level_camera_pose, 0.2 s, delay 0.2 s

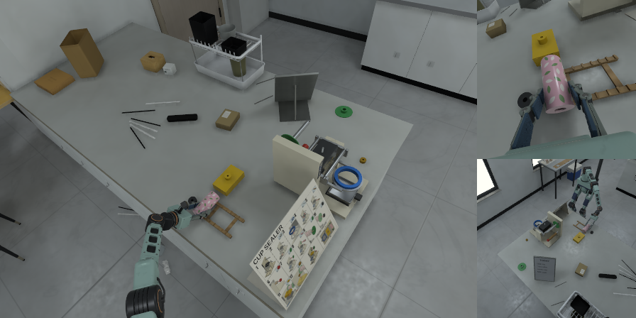R -313 1193 661, 47 67 58, 78 0 -63, 57. Base. Camera 1243, -9 78 62, 99 11 0
R422798415547567558578500437057 B500500500

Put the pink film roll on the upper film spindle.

R422789415547566559578500438042
